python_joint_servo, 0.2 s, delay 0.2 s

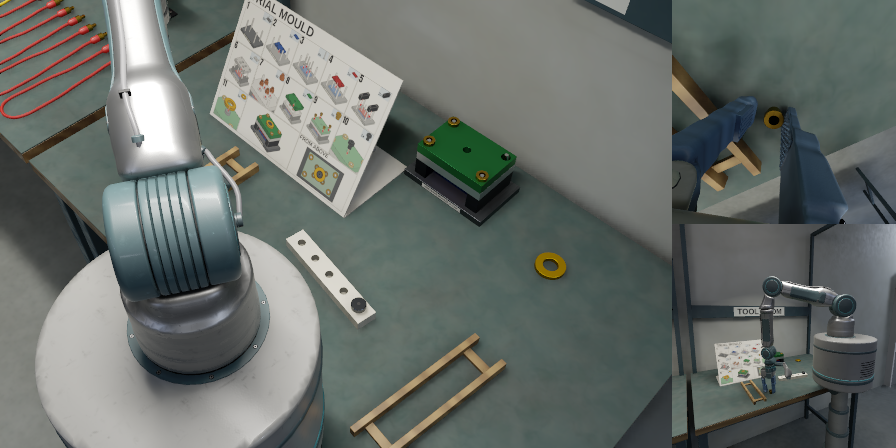R joints -60 70 112 21 3 -97, 226 348 19, -7 -7 -100, -69 -72 10, 35. Torso joints 438. Base. Camera -178 -449 1156, 43 44 -79, 71 -70 0
arm.servo_j([-1.045, 1.228, 1.953, 0.361, 0.058, -1.698])
arm.gripper.move(0.035)
torso.move(0.438)
base.move(0.000, 0.000, 0.000)

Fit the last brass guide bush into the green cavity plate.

arm.servo_j([-1.045, 1.229, 1.952, 0.346, 0.060, -1.681])
arm.gripper.move(0.018)
